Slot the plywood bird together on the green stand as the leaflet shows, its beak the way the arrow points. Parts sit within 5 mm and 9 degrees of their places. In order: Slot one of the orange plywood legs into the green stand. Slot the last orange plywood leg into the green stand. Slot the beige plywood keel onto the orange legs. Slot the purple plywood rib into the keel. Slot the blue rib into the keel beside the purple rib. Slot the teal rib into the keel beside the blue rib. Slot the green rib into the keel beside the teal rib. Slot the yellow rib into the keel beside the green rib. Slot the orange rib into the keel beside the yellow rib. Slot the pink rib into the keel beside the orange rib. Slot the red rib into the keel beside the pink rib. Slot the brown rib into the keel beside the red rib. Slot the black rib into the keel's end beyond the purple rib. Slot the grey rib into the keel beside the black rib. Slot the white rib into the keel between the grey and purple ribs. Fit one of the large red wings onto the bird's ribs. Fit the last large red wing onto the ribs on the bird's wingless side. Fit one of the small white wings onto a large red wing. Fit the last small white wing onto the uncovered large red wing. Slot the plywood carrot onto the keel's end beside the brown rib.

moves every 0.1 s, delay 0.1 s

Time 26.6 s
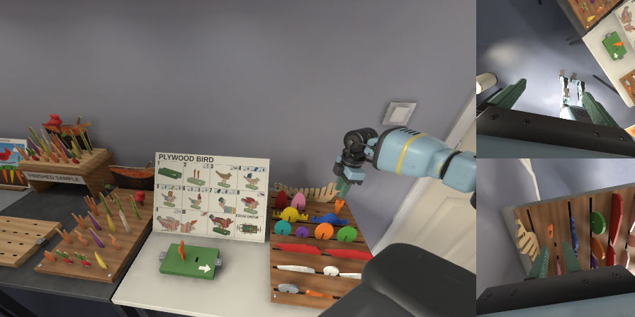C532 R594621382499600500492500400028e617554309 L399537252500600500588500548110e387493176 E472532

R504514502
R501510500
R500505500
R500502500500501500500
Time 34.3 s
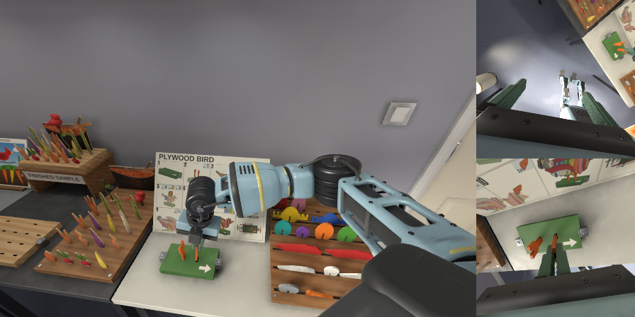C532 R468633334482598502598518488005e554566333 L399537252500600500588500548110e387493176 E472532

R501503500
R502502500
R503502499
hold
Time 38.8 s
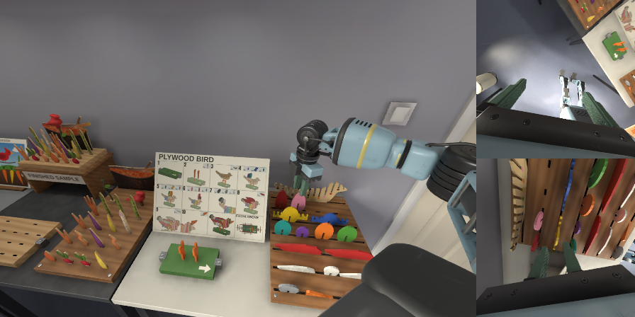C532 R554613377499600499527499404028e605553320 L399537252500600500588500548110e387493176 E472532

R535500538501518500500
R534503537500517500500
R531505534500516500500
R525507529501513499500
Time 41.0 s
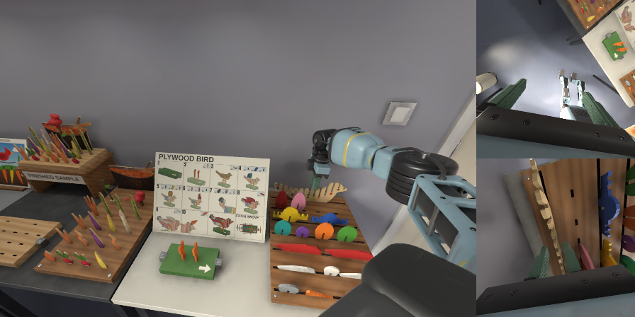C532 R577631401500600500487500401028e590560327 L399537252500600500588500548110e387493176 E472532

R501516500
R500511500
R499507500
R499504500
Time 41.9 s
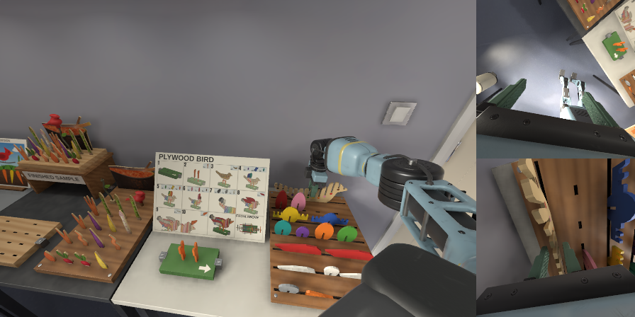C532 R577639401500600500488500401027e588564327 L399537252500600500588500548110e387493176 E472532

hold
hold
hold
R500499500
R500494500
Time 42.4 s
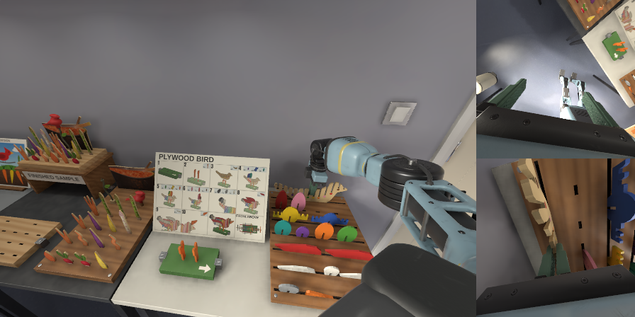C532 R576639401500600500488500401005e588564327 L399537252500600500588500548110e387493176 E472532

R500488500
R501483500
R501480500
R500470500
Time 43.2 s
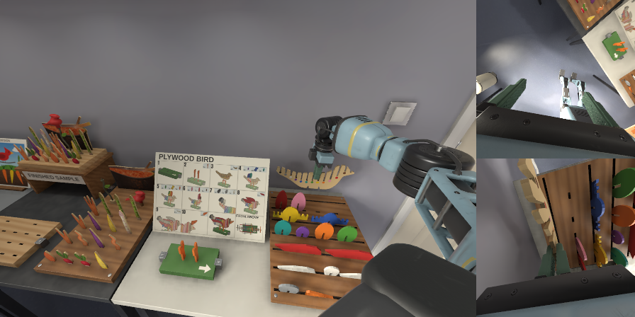C532 R577615401500600500487500401005e593555326 L399537252500600500588500548110e387493176 E472532

R496444496
R491446491
R485450484
R477458476500500500500
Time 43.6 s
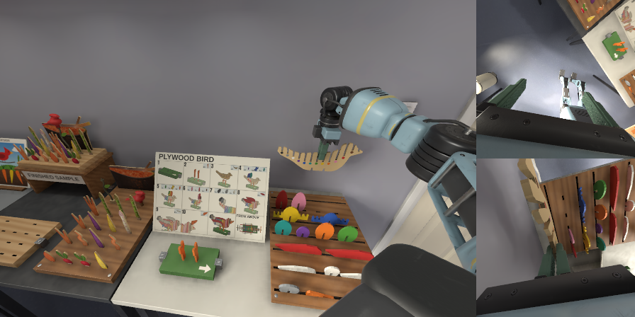C532 R574591398501600500488500401005e596545325 L399536252500600500588500548110e388493176 E472532

R471468469
R465480464
R462490461
R459497461
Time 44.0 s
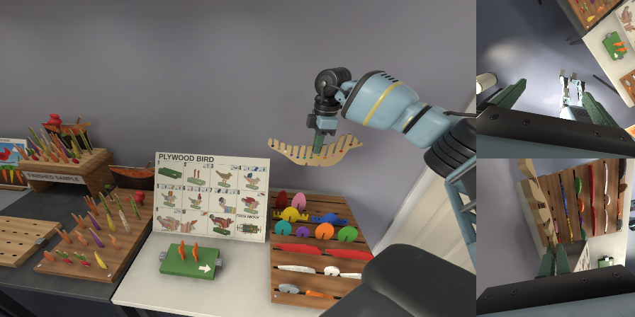C532 R561578384501600501488501401005e601541322 L399536252500600500588500548110e387493176 E472532

R458502462e501498499
R455505464
R453506466
R451508469
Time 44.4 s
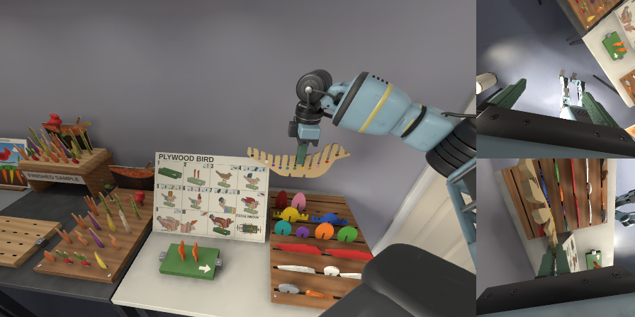C532 R542579368501600501488501401005e601541321 L399536252500600500588500548110e387493176 E472532

R450509472
R450510476
R449511478e468497514
R448511480e466496513
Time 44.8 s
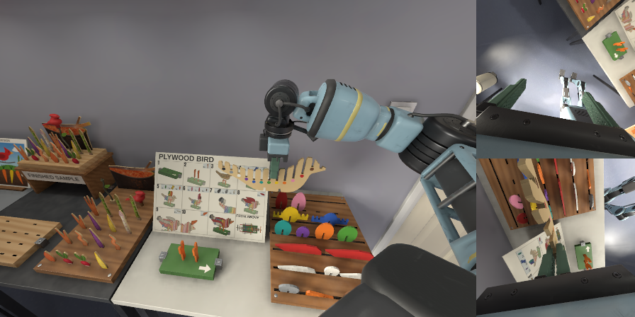C532 R521583356501600500487500401005e592541327 L399536252500600500588501548110e387493176 E472532

R448512481
R448514482
R448513483
R448513483
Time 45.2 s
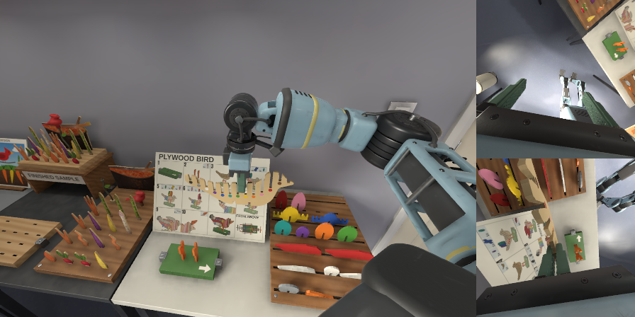C532 R498589348501600500487500401005e575541332 L399537252500600500588501548110e387493176 E472532

R448514482
R449516482
R450518484
R455522485e458507496
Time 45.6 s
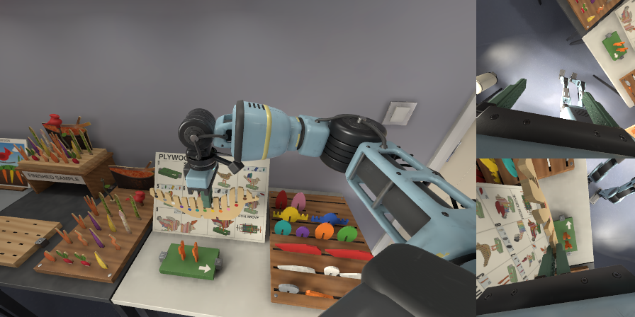C532 R476595340501600500487500401005e554544334 L399537252500600500588501548110e387493176 E472532

R462525487
R475526492
R486525495
R495518498
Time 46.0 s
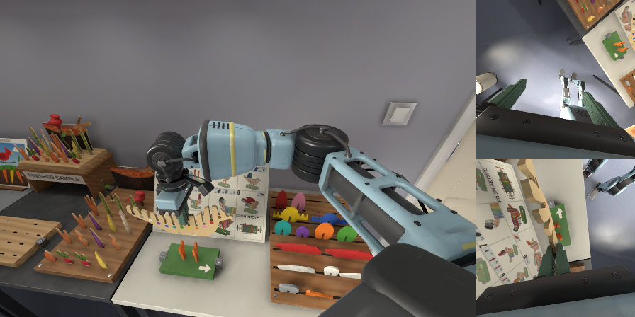C532 R461606336501600500488500401005e538548332 L399537252500600500588500548110e388493176 E472532

R499513500
R500508500
R500506500
hold
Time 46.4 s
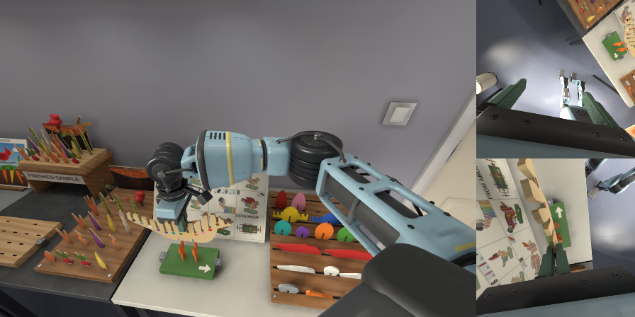C532 R460612335501600500488500401005e537551332 L399537252500600500588500548110e387493176 E472532

R500501500
hold
R500500500
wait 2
R500505500500500501500
R500510500
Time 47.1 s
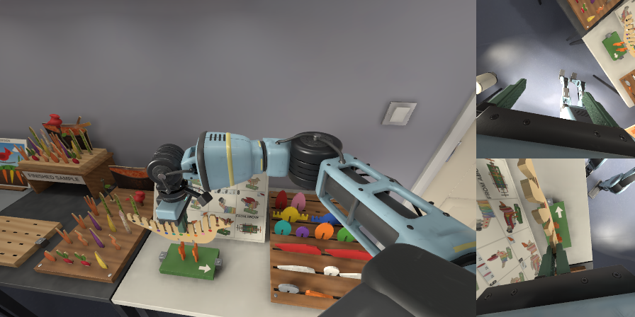C532 R460612336501600500488500401005e537552332 L399537252500600500588500548110e387493176 E472532

R501512500500500501500
R500511500
R500510500
R500509500
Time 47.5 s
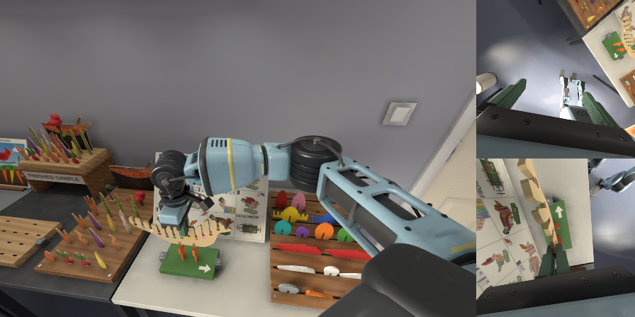C532 R460617336499600500488500401005e537554332 L399537252500600500588500548110e387493176 E472532

R500509500
R500509500
R500508500
R500507500
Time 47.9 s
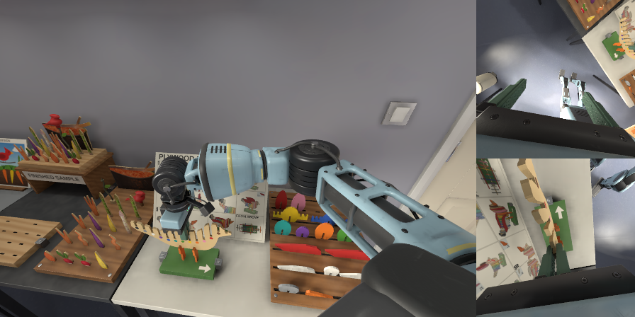C532 R461621336499600500488500401005e537557332 L399537252500600500588500548110e387493176 E472532

R500506500
R500504500
R500503500
hold
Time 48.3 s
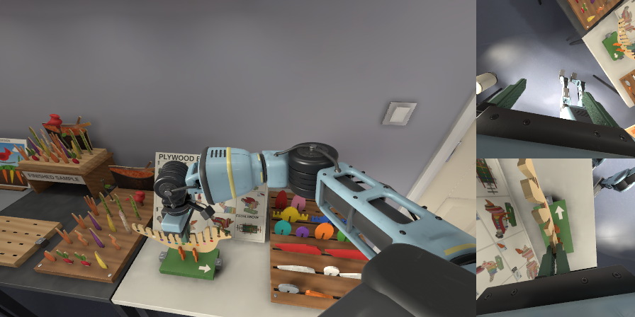C532 R461624336499600500488500401005e537558332 L399537252500600500588500548110e387493176 E472532

hold
hold
R500500500500500500510
R500500500500500500505
hold
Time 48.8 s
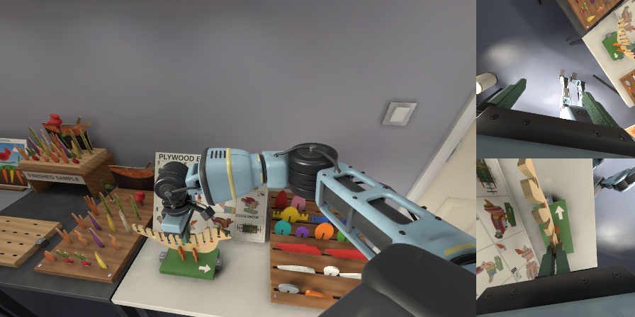C532 R461624336499600500488500401007e537558332 L399537252500600500588500548110e387493176 E472532

hold
R500495500
R500487500
R500480500
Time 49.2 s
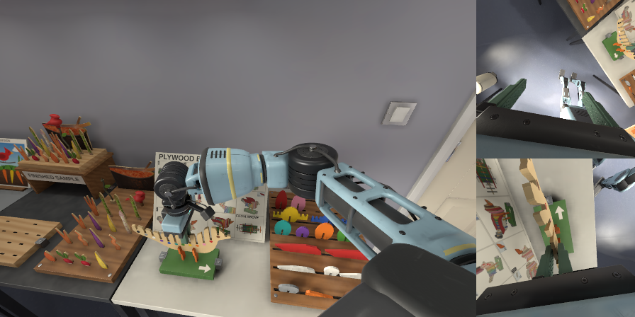C532 R461623336499600500488500401010e537558332 L399537252500600500588500548110e387493176 E472532

R500478500
R500478500
R500478500
R500477500
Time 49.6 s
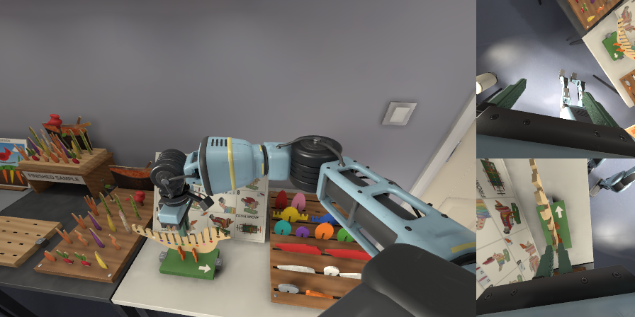C532 R460614336499600500488500401010e537553332 L399537252500600500588500548110e387493176 E472532

R501478500
R500475500
R500472500
R500468500
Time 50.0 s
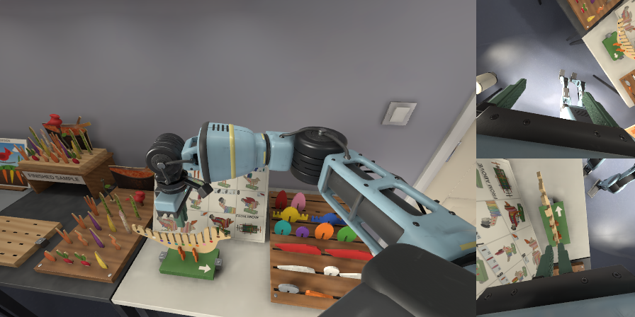C532 R461604336499600500488500401010e538548332 L399537252500600500588500548110e387493176 E472532

R501466500
R500467500
R500473500
R500483500
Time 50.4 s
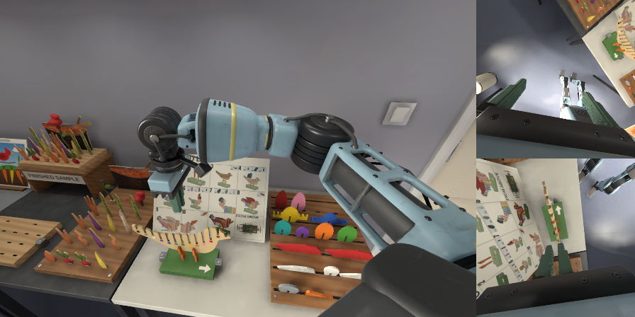C532 R461590336499600500488500401010e538541332 L399537252500600500588500548110e387493176 E472532

R500492500
hold
hold
hold
B502504495
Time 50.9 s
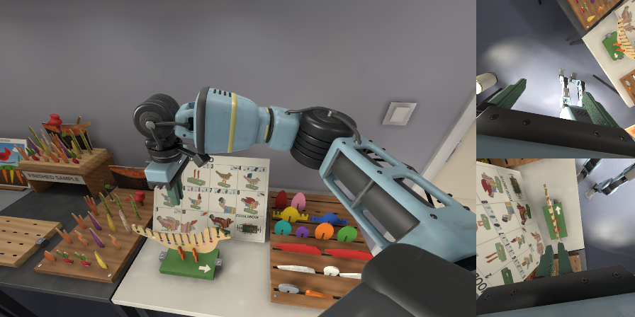C532 R461585336499600500488500401010e537539332 L399537252500600500588500548110e387493176 E472532

B505511485
B509518475
B513524467
B515528461
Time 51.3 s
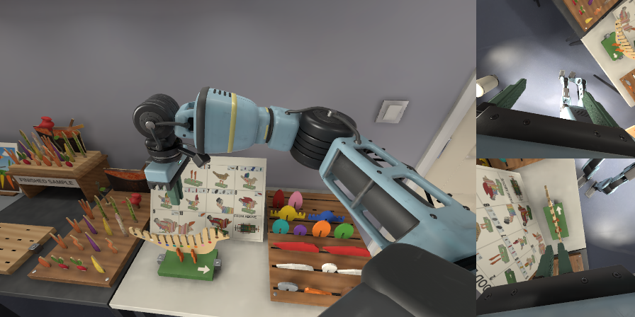C532 R460585336499600500488500401010e536539332 L399536252499600500588501548110e387493176 E472532

B517531457
B517532455
B517531456
B515528461
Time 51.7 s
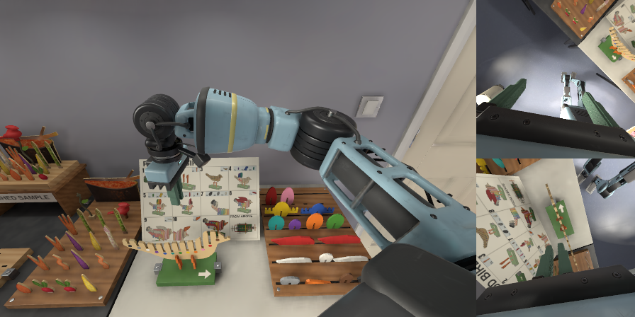C532 R461585336499600500488500401010e537539332 L399537252500600500588501548110e387493176 E472532

B513524467
B509518475
B505510485
hold
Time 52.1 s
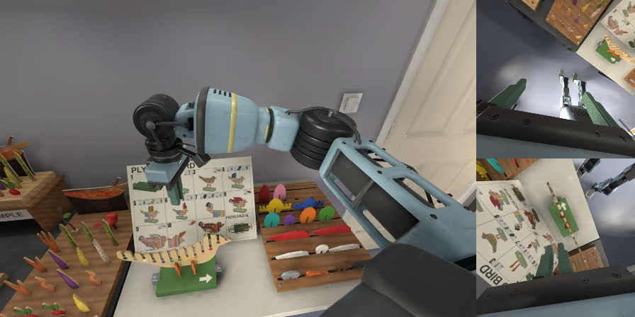C532 R461585336499600500488500401010e538539331 L399537252500600500588500548110e388493176 E472532

hold
hold
hold
hold
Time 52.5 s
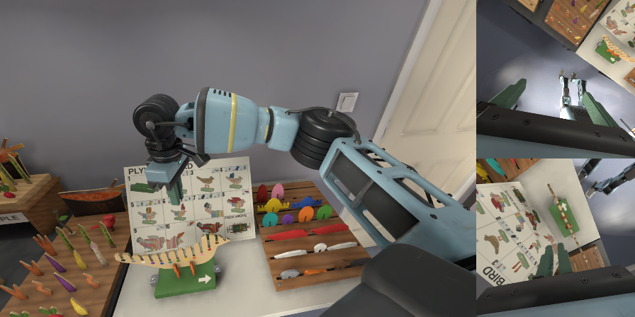C532 R460585336499600500488500401010e537539332 L399537252499600500588501548110e387493176 E472532

hold
hold
hold
hold
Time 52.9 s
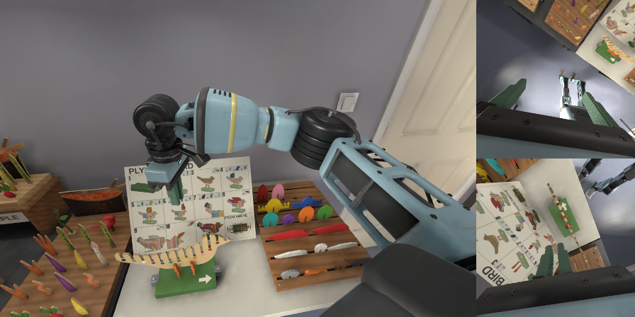C532 R461585336499600500488500401010e537539332 L399537252500600500588500548110e387493176 E472532

hold
R510498504500499500500
R521497508500498500500
R534502514500497500500
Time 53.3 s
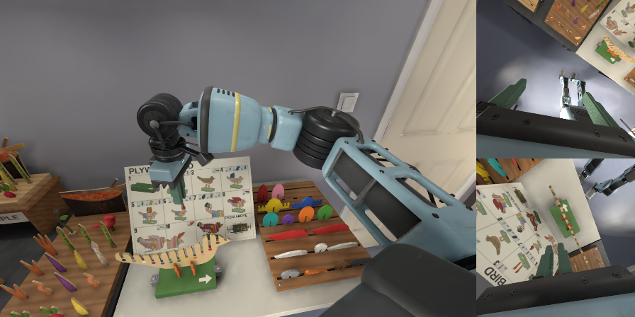C532 R464585337499600500489500401010e539539332 L399537252500600500588500548110e388493176 E472532

R543511518500496500500
R547517519500496500500
R547519519500496499518
R547520519500496499500
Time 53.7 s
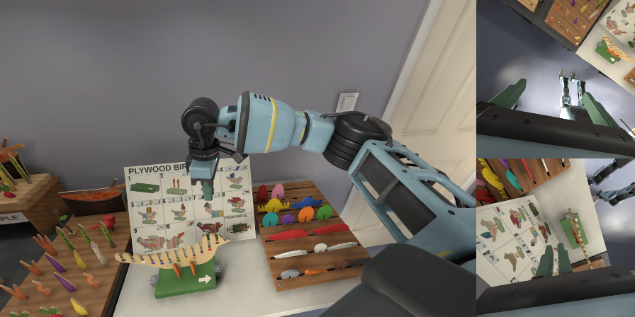C532 R482590344499600500494500400010e556542334 L399537252500600500588500548110e387493176 E472532

R547521518500496499500
R547521519500496500500
R546521519500496500500
R547521519500496499500e537506490
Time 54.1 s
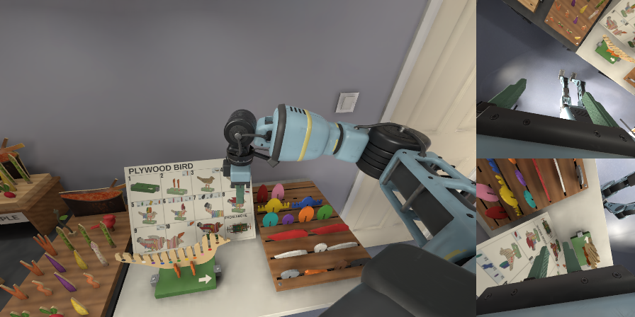C532 R502599352499600500500500400028e574548333 L399537252500600500588500548110e387493176 E472532

R546521519500496499500e535505488
R546520519500496500500e534506487
R546521518500496500500
R547523518500496499500
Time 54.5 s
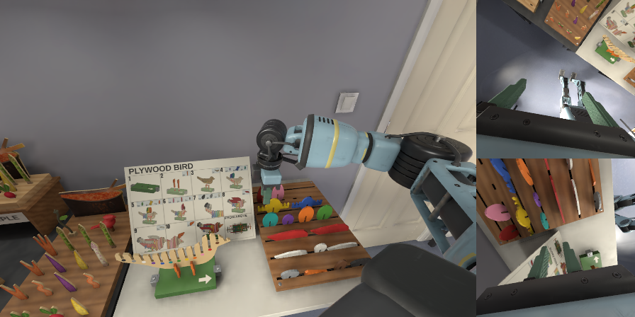C532 R523608361500600500507500400028e590550328 L399537252500600500588500548110e387493176 E472532

R545523519500496500500
R542527517500496500500
R539529515500496499500
R530530512
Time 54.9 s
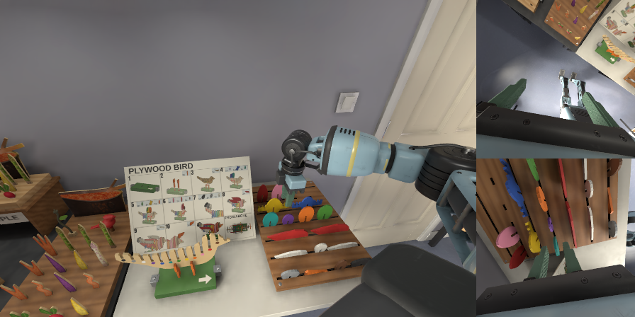C532 R542619368500600500513500401028e601554322 L399536252500600500588500548110e387493176 E472532

R520529509501498500500
R511523505
R505517502
R501511500500500500500
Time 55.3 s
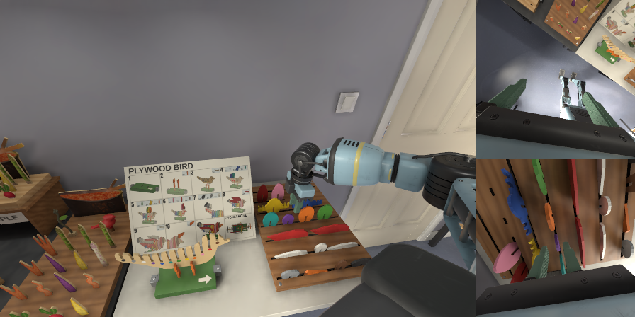C532 R550630371500600501516501401028e604557320 L399537252500600500588500548110e387493176 E472532

R500506500
R500502500
R500501500
hold
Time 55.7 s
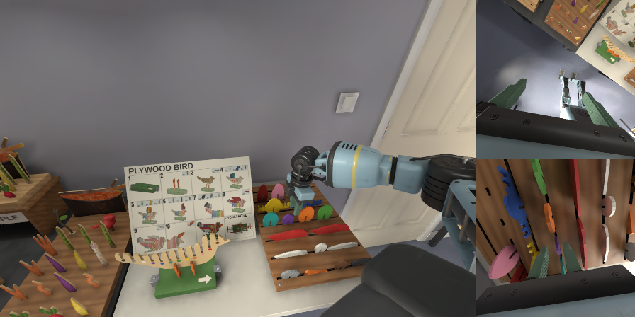C532 R550633371500600500516500401028e604558320 L399537252500600500588500548110e387493176 E472532

hold
hold
R499507499
R499515499
R500519499499500500500e495503503
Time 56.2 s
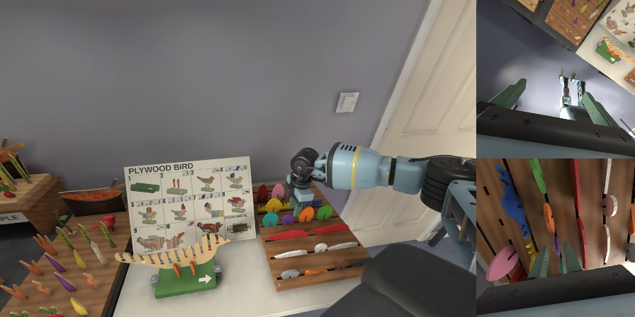C532 R550635371500600500516500401028e604559320 L399537252500600500588500548110e387493176 E472532

R500519500
R500515500
R500512499
R500507500
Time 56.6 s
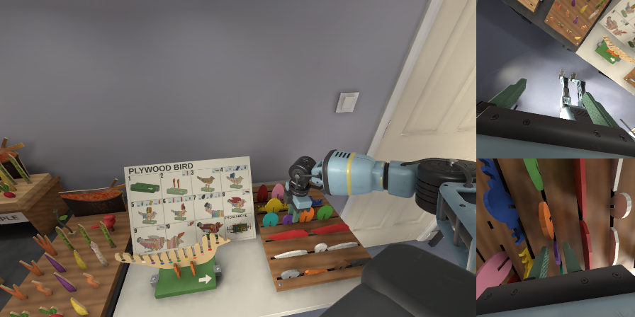C532 R550642371500600500516499401028e602561321 L399537252500600500588500548110e387493176 E472532

R500504500
hold
hold
R500500500500500500472
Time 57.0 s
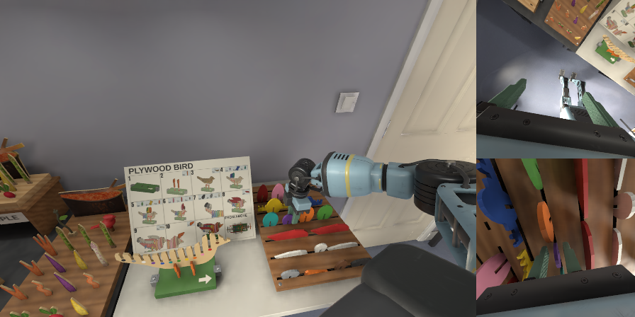C532 R550644371500600500516500401028e601561321 L399537252500600500588500548110e387493176 E472532

hold
hold
hold
R500499500
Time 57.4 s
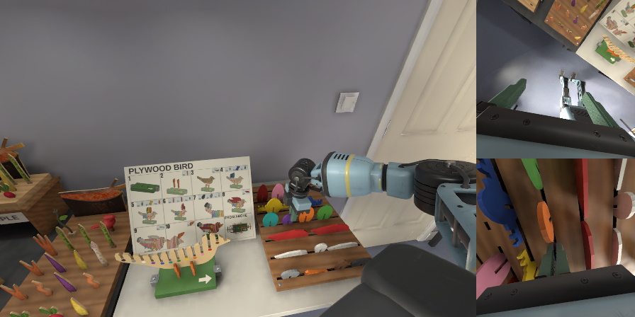C532 R550644371500600500516500401005e601561321 L399537252500600500588500548110e387493176 E472532

R500494500
R500488500
R500484500
R500480499
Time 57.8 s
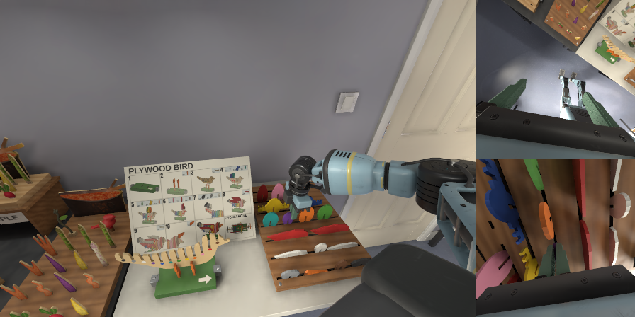C532 R550640371500600500516500401005e602561321 L399537252500600500588500548110e387493176 E472532

R497471497500499500500
R493462494500496500500
R486456488500492500500
R480454482500488500500
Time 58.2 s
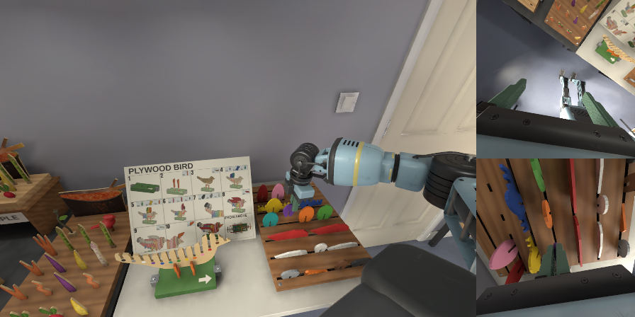C532 R547626369500600500520500402005e604557320 L399537252500600500588500548110e387493176 E472532

R474457477500485500500
R470461474499483500500e493486505
R468466472499481500500
R466470472500481500500
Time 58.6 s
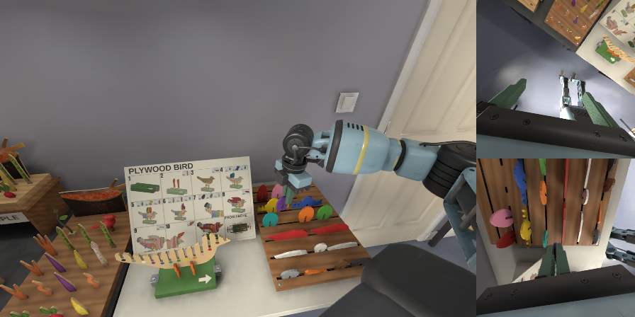C532 R536608359500600500542500409005e603552321 L399537252500600500588500548110e387493176 E472532

R464476474500481500500
R461478476499481500500
R459482478499481500500
R456485479500481500500
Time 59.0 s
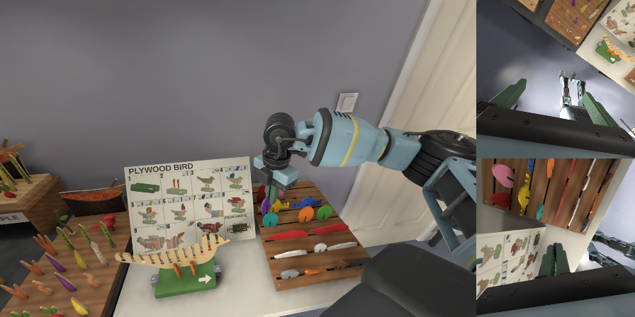C532 R520598348500600500566500425005e595548326 L399537252500600500588501548110e387493176 E472532

R453488481500481500500e460491515
R451491482500481500500e456491514
R449495484500481500500e453495512
R447497486500481500500e450497509
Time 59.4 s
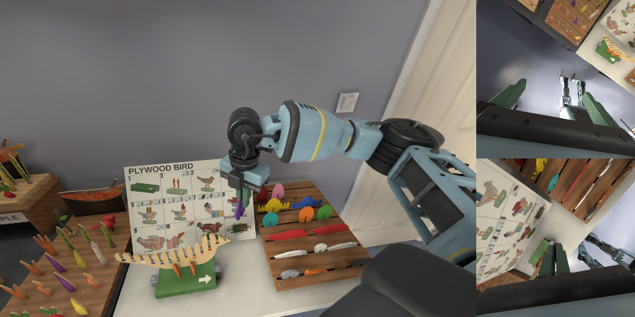C532 R499593339500600500585500447005e578545332 L399537252500600500588501548110e387493176 E472532

R446498487500481501500
R446500487500481501500
R445501487500482500500
R445500488500482500500
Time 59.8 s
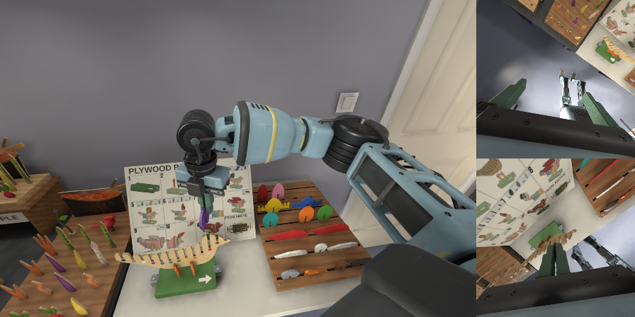C532 R476592333500600500596500474005e555544334 L399537252500600500588501548110e387493176 E472532

R445503487500481501500
R446506487500481501500
R451511489501483501500
R458517491501485500500
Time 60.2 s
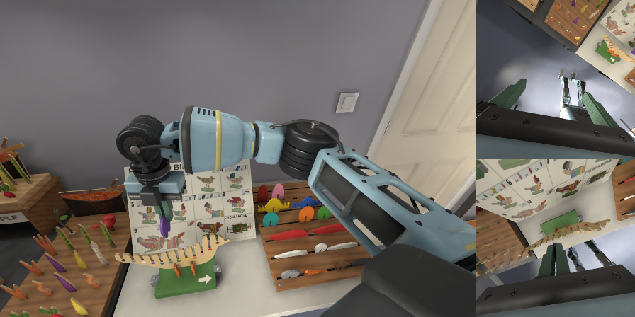C532 R452594328500600499600500502005e531545330 L399537252500600500588501548110e387493176 E472532

R471521494500490500500
R483522496500494501500
R493519499
R498514500
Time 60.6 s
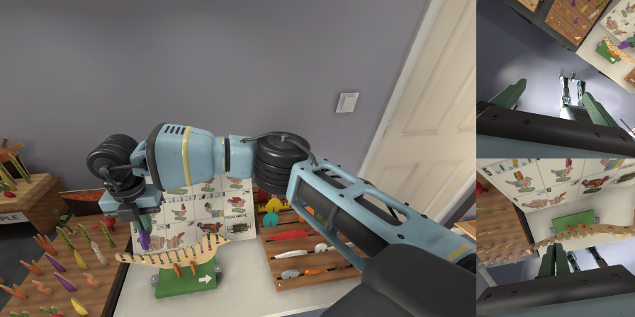C532 R441603325500600500599500515005e518549325 L399537252500600500588500548110e388493176 E472532

R500508500
R500506500
hold
R500501500
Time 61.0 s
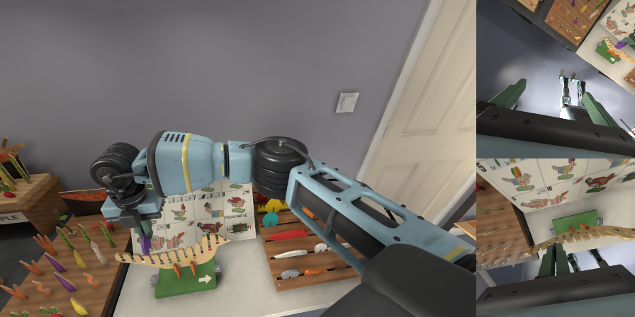C532 R441606325500600500599500515005e518551325 L399537252500600500588500548110e387493176 E472532

R500500500
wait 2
R500505499
R500511499500500499500
R500515499
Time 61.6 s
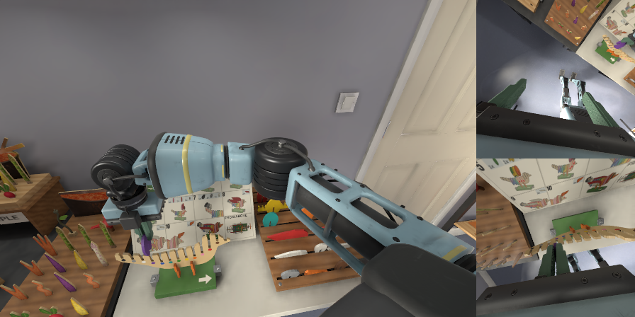C532 R441608325500600500599500515005e517552325 L399537252500600500588500548110e387493176 E472532

R500515500
R500516500
R500515500
R500512500
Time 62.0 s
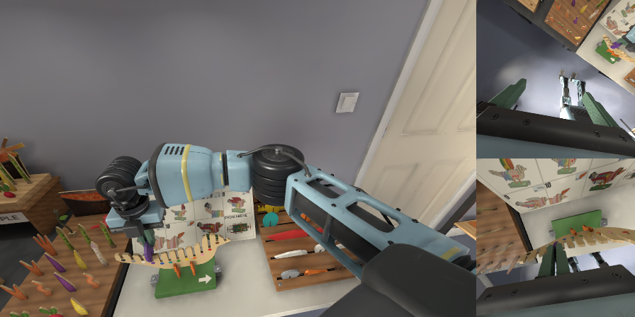C532 R440615325501600500599499515005e517555324 L399537252500600500588500548110e387493176 E472532

R500509500
R500509500
R500510500
R500512500
